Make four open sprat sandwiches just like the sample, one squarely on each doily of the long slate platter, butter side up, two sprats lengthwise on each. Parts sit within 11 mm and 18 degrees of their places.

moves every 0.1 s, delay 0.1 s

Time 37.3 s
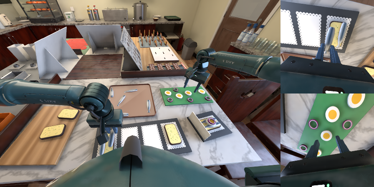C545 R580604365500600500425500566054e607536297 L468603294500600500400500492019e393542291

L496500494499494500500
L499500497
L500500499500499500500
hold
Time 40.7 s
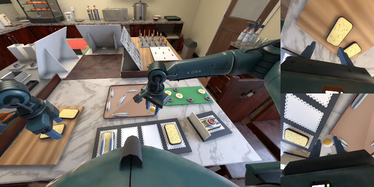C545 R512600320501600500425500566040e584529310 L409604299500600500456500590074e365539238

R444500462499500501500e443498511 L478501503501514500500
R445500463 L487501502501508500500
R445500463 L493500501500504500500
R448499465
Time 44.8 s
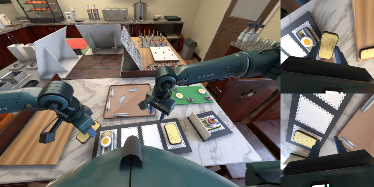C545 R523600315499600500425500566045e592528307 L448602295500600500413500550050e375539270

R557487526501500499500 L548502495500476500500
R557489527 L549505495499476499500
R557496527500500499500 L548507496499476499500
R557500527e524502474 L545506496500478499500
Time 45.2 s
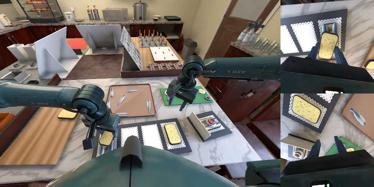C545 R547596326499600500425499566045e611528293 L470603293500600500401500517050e392541290

R557502526 L539504497500481500500
R557507526 L530504497500485500500
R556514526500500499500 L521505498500489499500
R557514527 L513503499500493499500
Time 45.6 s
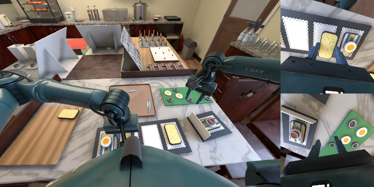C545 R572598337499600500425499566045e620531283 L485606291499600500400499491050e409545301

R556510526 L506501500
R552508524 L503500500500499500500
R545508521e499500501
R534506517
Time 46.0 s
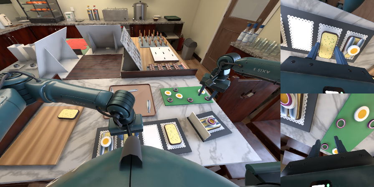C545 R598604348499600500425500566045e622534280 L488606291500600500401500486050e413547302

R524503513
R514501507
R507500503
R502500501
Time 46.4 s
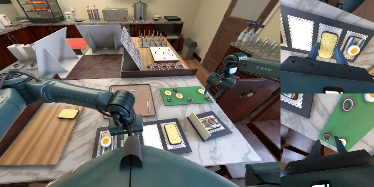C545 R605604352499600500425499566045e621534281 L488606291500600500401500487050e413547302

R501500501
hold
hold
hold
R500509500 L500507500e500501500
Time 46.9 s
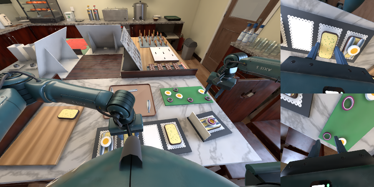C545 R605604352500600500425500566045e621534281 L488606291500600500401500487050e413547302

R500518499 L500514500e500503500
R500519499 L500516500e500508499
R500514500 L500512500e500507499
R500509500 L500507500
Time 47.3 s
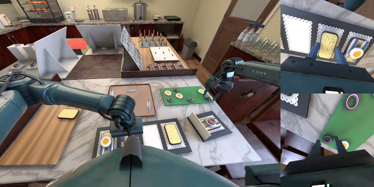C545 R605610352500600500425500566045e621536282 L487611291500600500401500487050e413548302

R500505500500500500481 L500504500500501500517
hold
R500500500
hold
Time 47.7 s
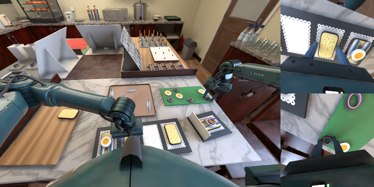C545 R606612352500600500425500566031e620536282 L488613291500600500401500488065e413549302

hold
hold
R500498500500500500496 L500498500
R500490500 L500490500
R499481500 L499482501
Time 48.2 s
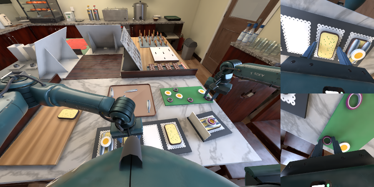C545 R606612352500600500425500566029e621536282 L487612291500600500401500487067e413549302

R492474496500499500500 L495477506
R482472492500497500500 L490478514500500500462
R468477486500495500500 L483486526
R456484480500494500500 L477495536
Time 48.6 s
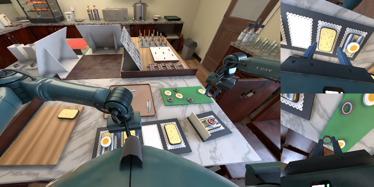C545 R602602350500600501424499565029e622533280 L485604294500600500401500487061e410544302

R448492476499493500500 L472499542
R444497475499492500500e495494507 L470500545
R443501474499492501500e493494510 L469500547
R443501474500492501500e490497514 L469501546
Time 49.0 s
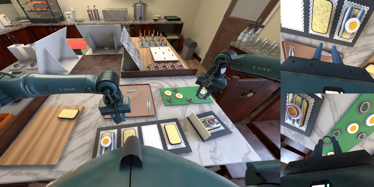C545 R581598341501600500417500556029e621531280 L474603311500600499401500487029e400543296

R442501473500492501500e485496519 L469504547501499500500
R442500473500492501500 L470508546
R443500474499492501500 L472511543501500500500
R443500474499491501500 L475510538e500499500
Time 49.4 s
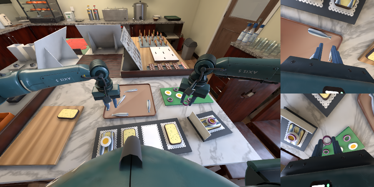C545 R556597330500600501411500546029e616529287 L461604331500600499401500487029e396542293

R443500474499492500500 L481507529e503500502
R443500474500492500500 L487503520e504500503
R442500473500492501500 L492502512
R443500473500492501500 L496501506
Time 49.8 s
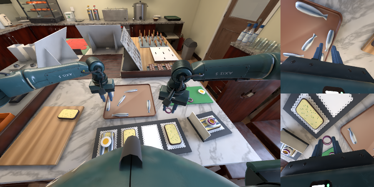C545 R532598319501600500406501535029e601527301 L452608344500600499401500487029e397543294

R443499474500492501500 L499500502
R444500474500492501500e445498521 L500500501
R444500474499492501500e443499517
R443500474500492501500e440499512
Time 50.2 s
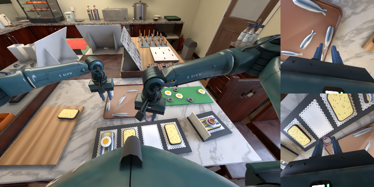C545 R507598308500600501403500523029e579527312 L451608346500600500401500487029e397543294

R443500474500492501500
R444500474500492500500
R448499476500492500500
R455499479500493501500
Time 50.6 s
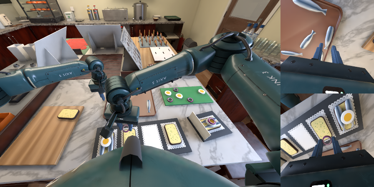C545 R482598297501600500401501511029e552527315 L451608346500600500401500487029e397543294

R465500484500495501500
R475500489500496501500
R485500494
R493500497
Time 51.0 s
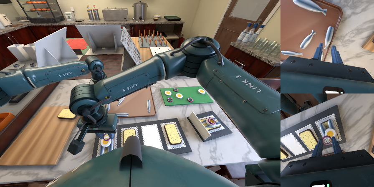C545 R467598290500600500400500503029e536529313 L451608346500600500401500487029e397543294

R497500499
hold
hold
R500500500
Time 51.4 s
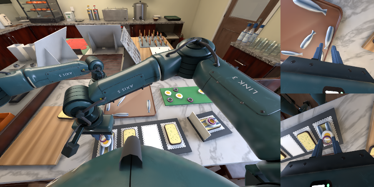C545 R464598289500600500400500503029e534529312 L451608346500600500401500487029e397543294

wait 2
L499500495500500500472
R501502500 L500501490
R501509500 L500507487
R501517500 L500514488
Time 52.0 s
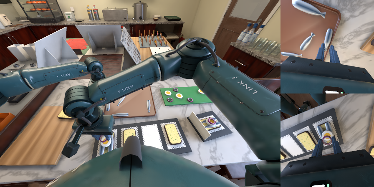C545 R465599289500600500400500503029e534529312 L451608343500600500401500487013e396543293

R500518500 L500516492
R500514500 L501512497
R500508500 L501507500
R500504500500500500510 L500504500
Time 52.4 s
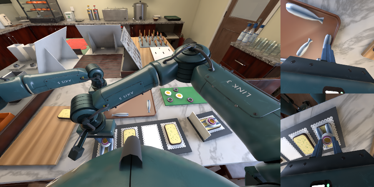C545 R465606289500600500400500503029e533533312 L451614340500600500401500487000e395546292

hold
hold
hold
R500498500
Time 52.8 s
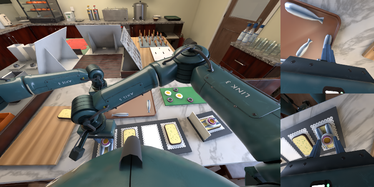C545 R465606289500600500400500503039e533533312 L451614340500600500401500487000e395546292

R500490500 L503501500
R501484502 L506501501
R507487508 L510501501
R516495515500500500494 L511501502
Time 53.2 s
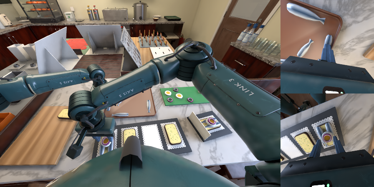C545 R465601290500600500400500503039e534531312 L453614340500600500401500487000e395546293

R528500526 L510501502
R538501537 L509501502
R545501544 L506501501
R548501547 L504499500
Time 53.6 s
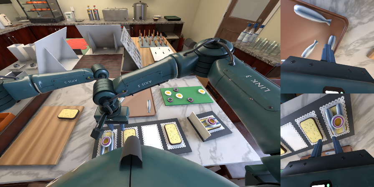C545 R478601302500600500400500503033e547530315 L456614341500600500401500487000e398546294

R549503548 L501491500
R550506548 L500483501
R546510543 L498483505
R541512539e532503493 L497489509500500500530
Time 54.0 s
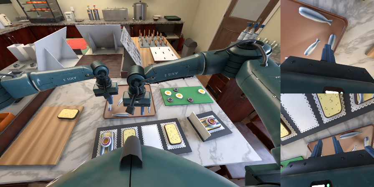C545 R500603322499600500400499503033e570531315 L457610341500600500401500487000e398545295

R531509530 L496495512
R522505522 L496498512
R513503512 L497500508
R506501506 L498500504
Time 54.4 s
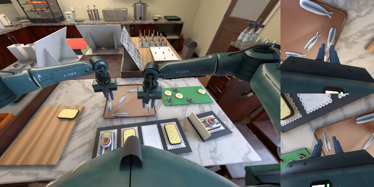C545 R512606333499600500400499503033e580532312 L455608346500600500401500487020e400544296

R502499503 L499500502
R501499501
hold
R500500500
hold
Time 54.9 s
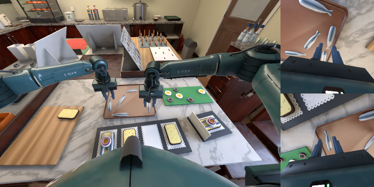C545 R513606335500600500400500503033e581532312 L455608347500600500401500487030e400544296

hold
R500500501 L498500494500499500470
R500502503 L495502488
R499509503500501500500 L493508485500499500500
R499517503 L494515486500498500500
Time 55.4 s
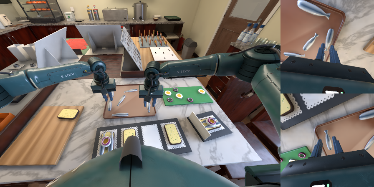C545 R513607335500600500400500503033e581533312 L454608343500600500401500486013e398544295

R500518502 L496516491
R500514500 L499513497
R500508500 L500508500
R500505500500500500482 L500504500
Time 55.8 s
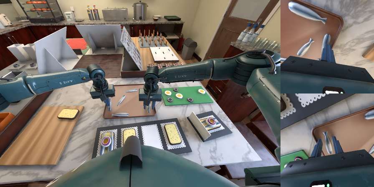C545 R513613336500600500400500503033e580536312 L452614340500600500401500484000e395546292

hold
hold
hold
R499499500
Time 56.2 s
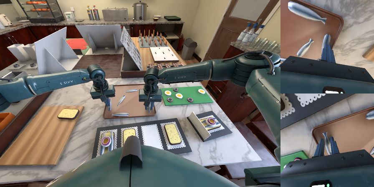C545 R513614336500600500400500504019e580537312 L452614340500600500401500484000e395547292

R499491500 L502502500
R500481500500501500495 L504502501
R502474498500507500500 L508502501
R504473495500515500500 L510502501
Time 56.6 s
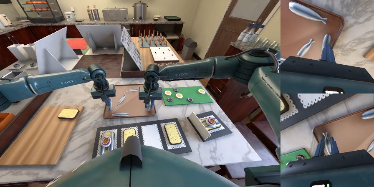C545 R513607336500600500400500508019e581533312 L454614341500600500401500484000e397547293

R507482491500526500500 L509502501
R509492487500535500500e511491495 L507502501
R510498484499541500500e511494495 L505502501
R511500482499546500500e513494494 L503501501
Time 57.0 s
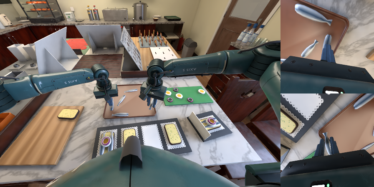C545 R516602331500600501411499546019e585530310 L456614341500600500401500484000e398547294

R511501482500547500500 L502493500
R511500482500547500500 L501484501
R511500482499548500500 L498482505
R511500482499547500500 L497488509500500500530
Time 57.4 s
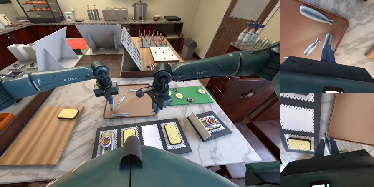C545 R521602323500600501461499592019e590528307 L457610341500600500401500484000e398546295

R511500482500547500500e512497493 L497494512
R512500481500548500500e513495492 L497498512
R511500481499547500500 L497500508
R511500482499547499500 L499500505
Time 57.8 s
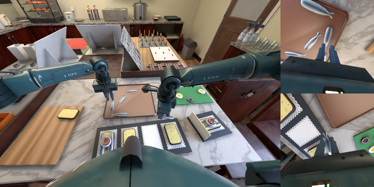C545 R525602315499600501530500595019e596527304 L455608346500600500401500484020e400544296

R511500482499547499500 L500500503
R511500482500546500500
R510500483500543500500e512498492
R509500485500539500500e509497493
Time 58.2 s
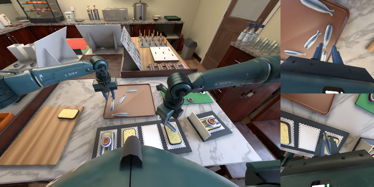C545 R530602307500600500583500555019e601528301 L455608347500600500401500484030e400544296

R506499489500530500500
R505500492499521500500
R503500496499512500500
R502500497500506500500
